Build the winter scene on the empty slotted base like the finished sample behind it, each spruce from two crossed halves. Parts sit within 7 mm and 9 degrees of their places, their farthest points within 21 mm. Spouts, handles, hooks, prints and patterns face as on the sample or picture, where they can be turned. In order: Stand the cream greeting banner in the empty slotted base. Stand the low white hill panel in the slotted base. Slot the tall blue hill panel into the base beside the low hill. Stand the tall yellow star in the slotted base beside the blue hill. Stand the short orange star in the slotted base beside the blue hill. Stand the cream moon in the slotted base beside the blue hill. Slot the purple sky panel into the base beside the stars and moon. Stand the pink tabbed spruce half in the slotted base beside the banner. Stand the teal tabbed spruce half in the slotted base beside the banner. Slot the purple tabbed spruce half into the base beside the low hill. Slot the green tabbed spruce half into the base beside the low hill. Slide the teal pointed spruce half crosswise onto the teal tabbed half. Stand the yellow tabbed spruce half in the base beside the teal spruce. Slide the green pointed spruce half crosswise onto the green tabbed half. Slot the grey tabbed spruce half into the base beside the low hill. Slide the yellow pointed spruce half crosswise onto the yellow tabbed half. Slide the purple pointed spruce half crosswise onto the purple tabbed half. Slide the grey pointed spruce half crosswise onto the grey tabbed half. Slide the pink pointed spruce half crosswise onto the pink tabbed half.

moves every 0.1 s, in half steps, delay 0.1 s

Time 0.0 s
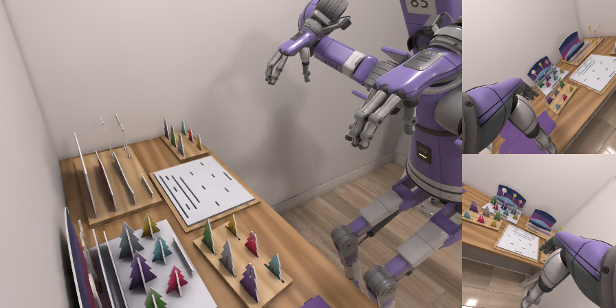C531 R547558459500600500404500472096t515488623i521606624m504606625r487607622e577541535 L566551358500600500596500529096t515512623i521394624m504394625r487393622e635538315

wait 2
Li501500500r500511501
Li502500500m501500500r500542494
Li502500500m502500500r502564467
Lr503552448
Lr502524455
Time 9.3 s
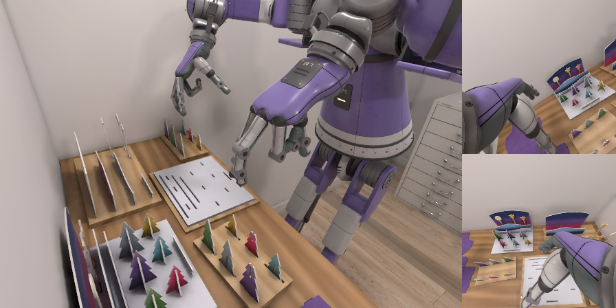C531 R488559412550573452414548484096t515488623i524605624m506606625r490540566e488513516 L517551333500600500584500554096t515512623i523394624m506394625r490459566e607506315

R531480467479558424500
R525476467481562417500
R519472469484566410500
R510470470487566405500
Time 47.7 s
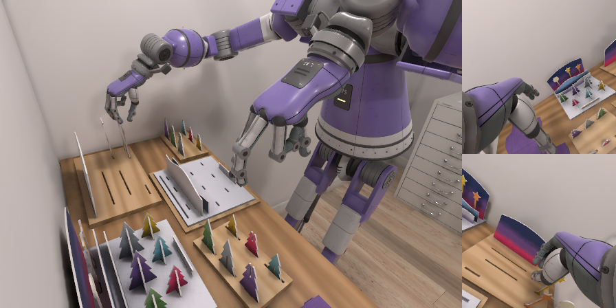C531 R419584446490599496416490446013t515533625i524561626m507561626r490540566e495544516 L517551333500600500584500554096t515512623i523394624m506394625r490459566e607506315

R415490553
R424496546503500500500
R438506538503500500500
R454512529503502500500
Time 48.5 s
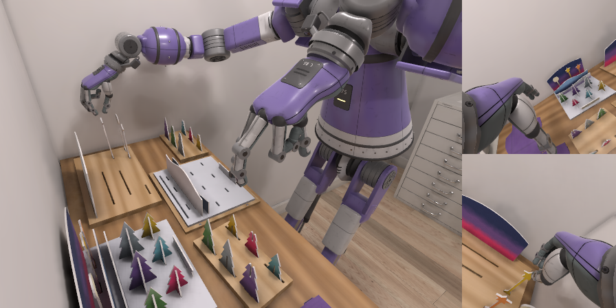C531 R399586458491600499415492447013t515533625i524561626m507561626r490540566e489544506 L517551333500600500584500554096t515512623i523394624m506394625r490459566e607506315

hold
hold
R498522501
R498540501
R498544501
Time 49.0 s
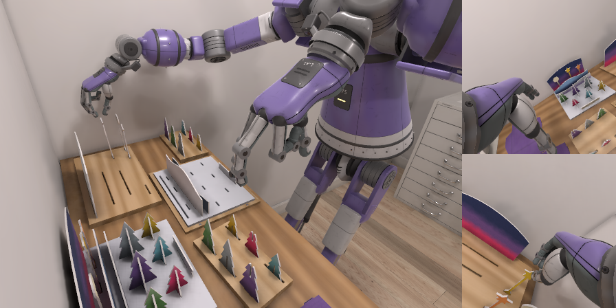C531 R399590458491600499415492447013t515533625i524561626m507561626r490540566e490545505 L517551333500600500584500554096t515512623i523394624m506394625r490459566e607506315

R498528501
R500516500
hold
hold
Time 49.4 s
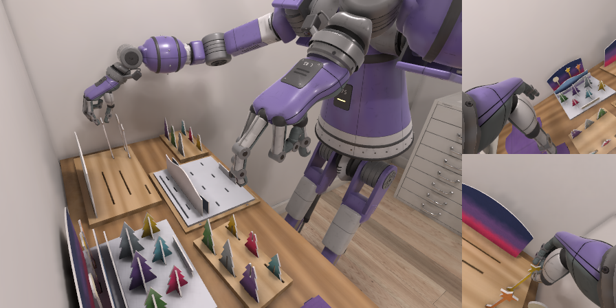C531 R399594458491600499415491447013t515533625i524561626m507561626r490540566e490547505 L517551333500600500584500554096t515512623i523394624m506394625r490459566e607506315

hold
R500502500t500507500i500494500m500494500
R500504500
Rt500507500i500494500m500494500
Rt500506499i500494499m500494499
Rt501506498i499497499m499498499
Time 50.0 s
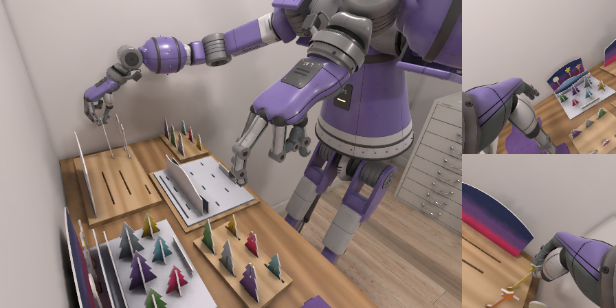C531 R399595458491600499415491447001t515539625i524555626m507555626r490540566e490547505 L517551333500600500584500554096t515512623i523394624m506394625r490459566e607506315

Rt501511496i498496498m499496498r500501498
R500492500t502516493i498494497m499494496r500500497
R500482500t502515494
R503470498i499492497m500493496r500500497
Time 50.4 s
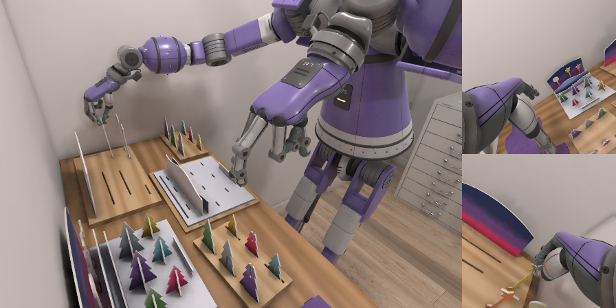C531 R399594458491600499415491447000t515541624i524554625m506554625r490540563e490546505 L517551333500600500584500554096t515512623i523394624m506394625r490459566e607506315

R511464494r500500497
R524464485m499493497
R541468475r500500497e510486530
R559472462
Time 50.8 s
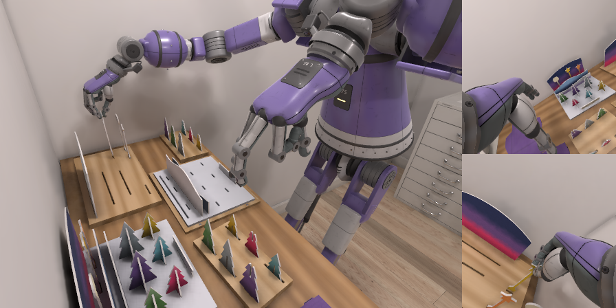C531 R402587456490600499415491447000t515541624i524554625m506555625r490540560e491544509 L517551333500600500584500554096t515512623i523394624m506394625r490459566e607506315

R572474452
R581478445r500501498
R589478442
R591482441
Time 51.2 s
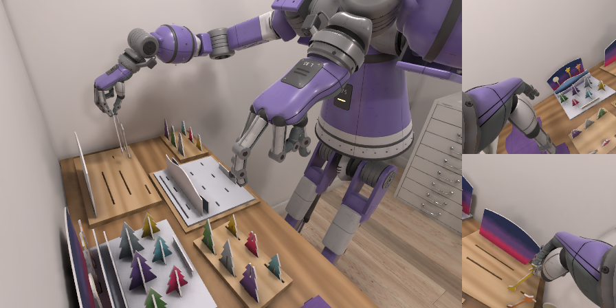C531 R418582446490600499415491447000t515541624i524554625m506555625r490541558e494543515 L517551333500600500584500554096t515512623i523394624m506394625r490459566e607506315

R592484440497500500500t501514495r500501499
R592488440
R594492438
R594494438
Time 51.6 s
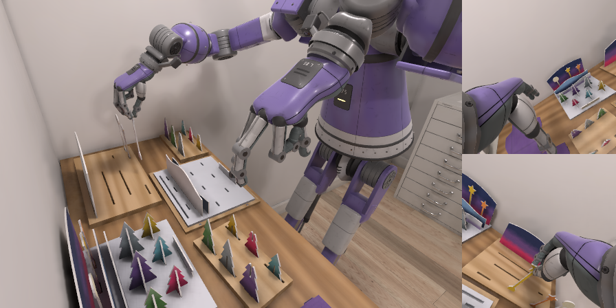C531 R437578434490599498415490448000t514541624i524554625m506554625r490542556e495546514 L517551333500600500584500554096t515512623i523394624m506394625r490459566e607506315

R587498443
R583504444500498500500
R572508452e495524466
R557512463
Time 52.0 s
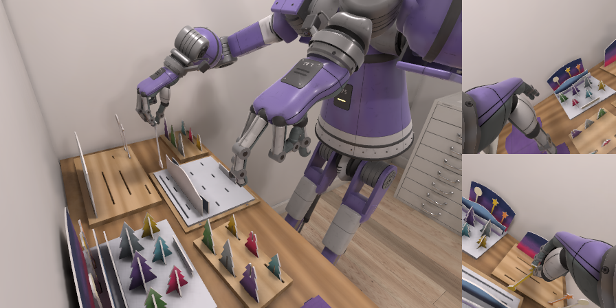C531 R455578422489599498416490447000t514541624i524554625m506554625r490542556e494552508 L517551333500600500584500554096t515512623i523394624m506394625r490459566e607506315

R540516473
R525522484
R511520492
R502512499
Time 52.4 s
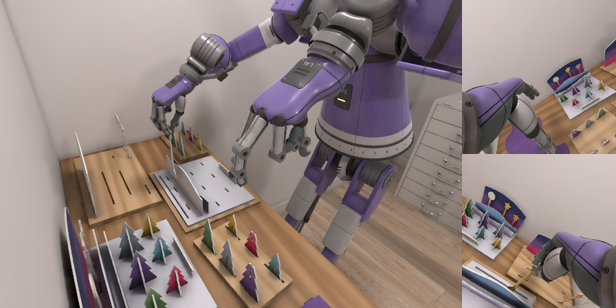C531 R463582417490599498416490447000t514541624i524554625m506554625r490542556e495555504 L517551333500600500584500554096t515512623i523394624m506394625r490459566e607506315

hold
hold
hold
R500510500500502500500
R499520498498504501500
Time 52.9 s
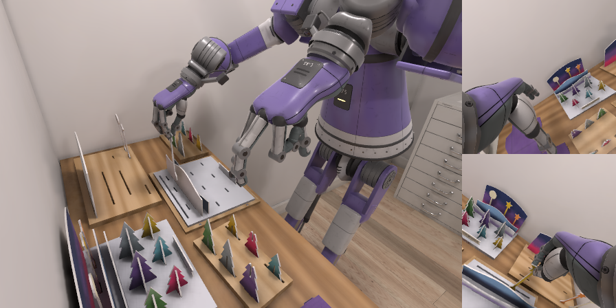C531 R463583417490599498416490447000t514541624i524554625m506554625r490542556e495556505 L517551333500600500584500554096t515512623i523394624m506394625r490459566e607506315

R499530498
R500532500
R500532500
R500528500
